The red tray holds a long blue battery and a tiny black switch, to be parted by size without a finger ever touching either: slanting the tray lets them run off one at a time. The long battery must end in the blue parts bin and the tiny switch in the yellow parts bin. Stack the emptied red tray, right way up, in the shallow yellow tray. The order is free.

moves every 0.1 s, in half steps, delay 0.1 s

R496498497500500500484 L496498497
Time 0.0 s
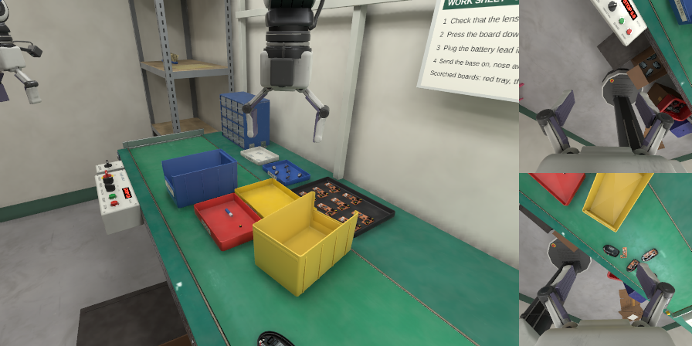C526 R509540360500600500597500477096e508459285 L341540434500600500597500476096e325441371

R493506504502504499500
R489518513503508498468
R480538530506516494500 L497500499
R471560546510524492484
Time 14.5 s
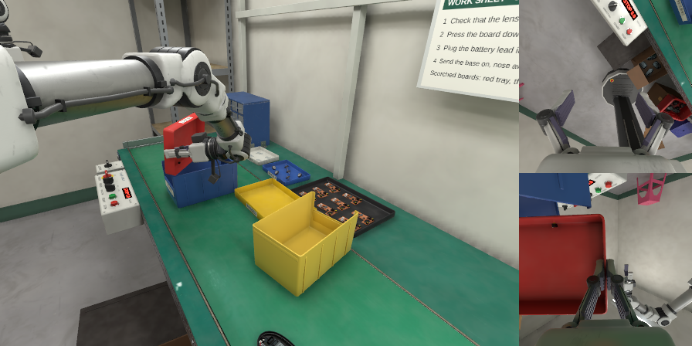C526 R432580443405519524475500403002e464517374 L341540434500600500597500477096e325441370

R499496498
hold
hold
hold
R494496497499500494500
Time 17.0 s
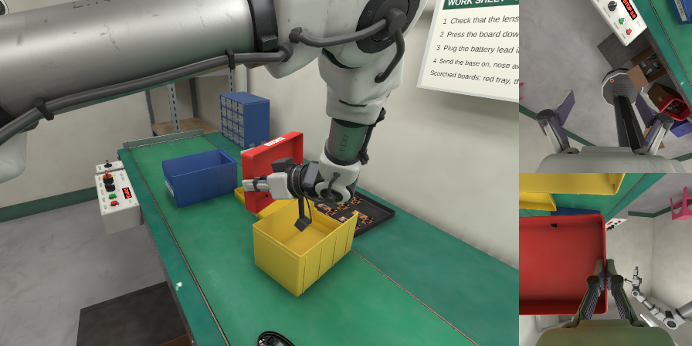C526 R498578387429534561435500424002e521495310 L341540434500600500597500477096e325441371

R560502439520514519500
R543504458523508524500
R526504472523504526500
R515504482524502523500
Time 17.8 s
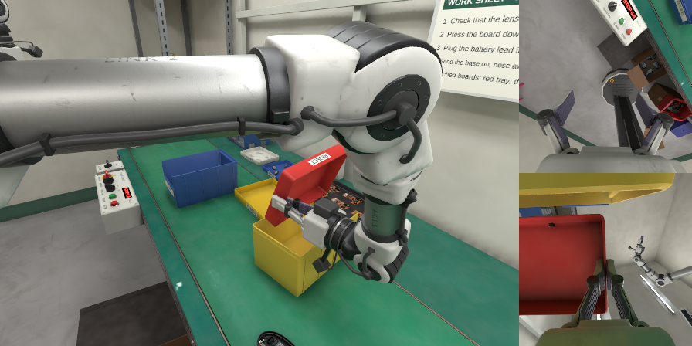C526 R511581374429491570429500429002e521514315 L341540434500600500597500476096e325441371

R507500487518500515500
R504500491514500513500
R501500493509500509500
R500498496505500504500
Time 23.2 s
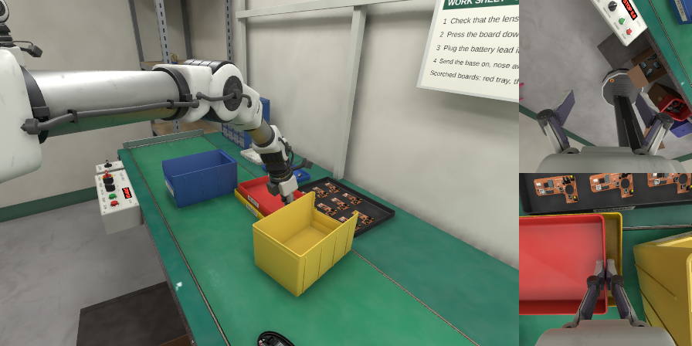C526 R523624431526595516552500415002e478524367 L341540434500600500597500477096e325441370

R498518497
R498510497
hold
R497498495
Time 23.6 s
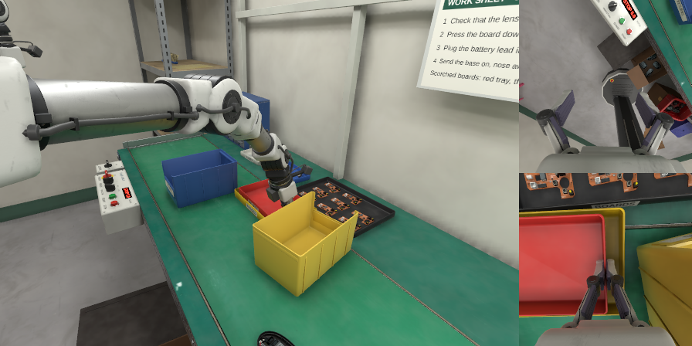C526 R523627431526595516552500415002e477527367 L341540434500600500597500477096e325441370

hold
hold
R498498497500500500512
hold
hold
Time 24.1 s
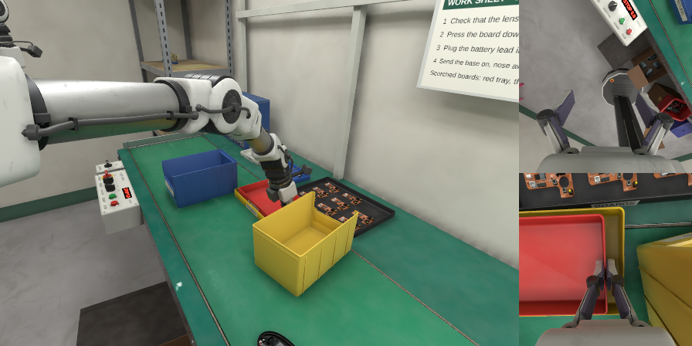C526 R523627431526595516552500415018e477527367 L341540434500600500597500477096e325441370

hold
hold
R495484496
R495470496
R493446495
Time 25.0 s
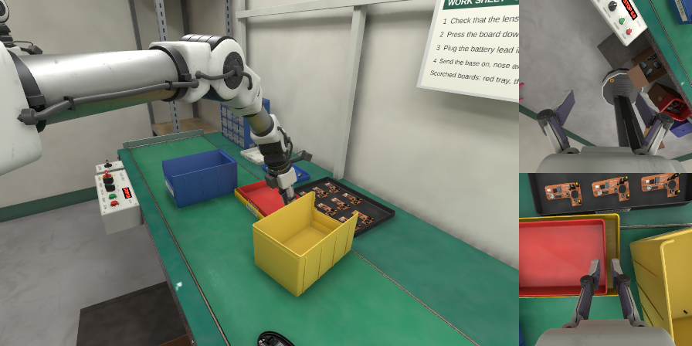C526 R521613430526595517552501415018e479510367 L341540434500600500597500477096e325441370

R492424493497500499540
R493446495500500500540
R495464496500500500540
hold
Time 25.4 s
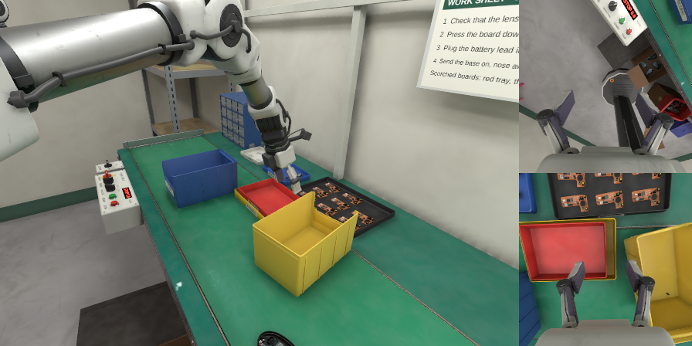C526 R519598429526595517552500415074e479495364 L341540434500600500597500477096e325441370

hold
R496498497
hold
hold
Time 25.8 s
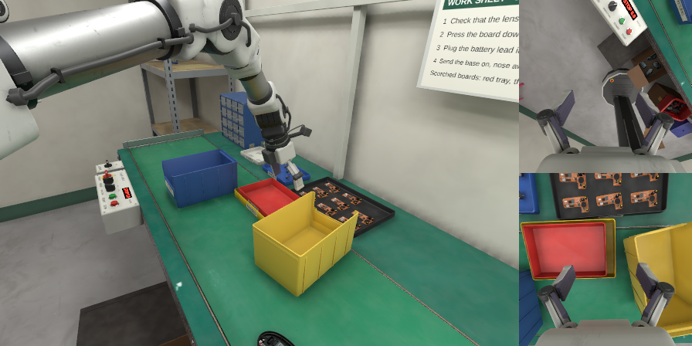C526 R519596429526595516552500415096e479494364 L341540434500600500597500476096e325441370

hold
hold
hold
hold
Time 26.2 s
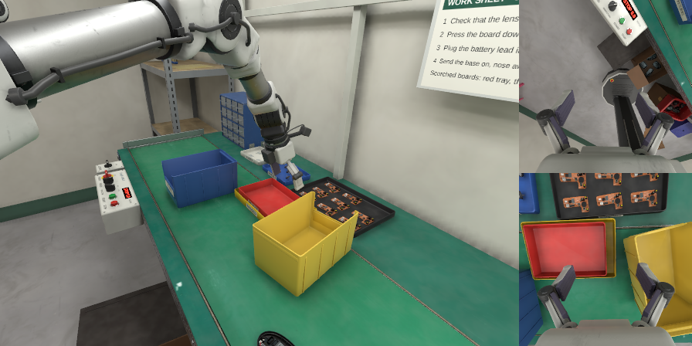C526 R519596429526595516552500415096e479494364 L341540434500600500597500477096e325441370

hold
hold
hold
hold
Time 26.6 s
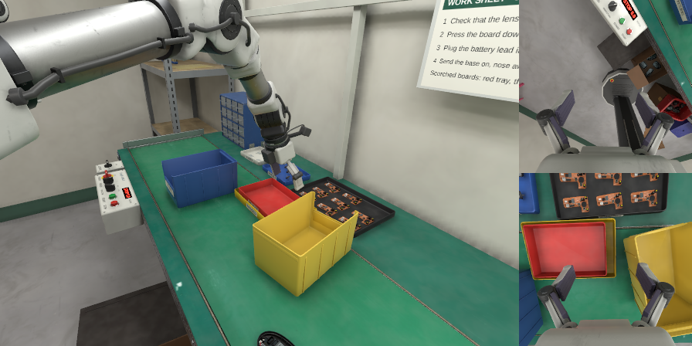C526 R519596429526595516552500415096e479494364 L341540434500600500597500477096e325441370

done
